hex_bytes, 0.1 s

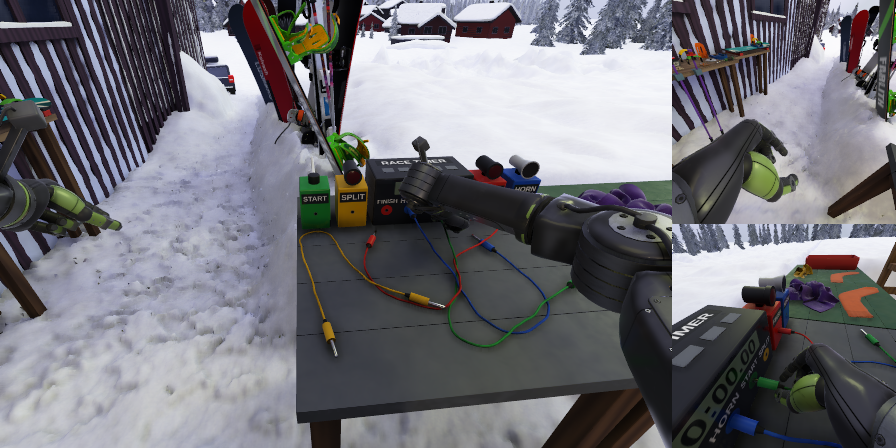R 244 389 642, -5 80 60, 100 2 6, 1, tips 14 39 125, 15 66 125, 6 44 75, -10 40 66, -22 39 60. L -370 269 437, 40 76 51, 78 0 -62, 17, tips 15 -24 124, 15 -69 126, 6 -43 75, -10 -40 66, -22 -39 60. Base. Camera 1219, 0 54 84, 100 0 0

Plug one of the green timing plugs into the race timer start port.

8147FB819800800800FFF80E82F7F480D7DA7F38008007E68008037ED8008007F3800800800800800800D11800800800800800800800800800800800800800800800800800800
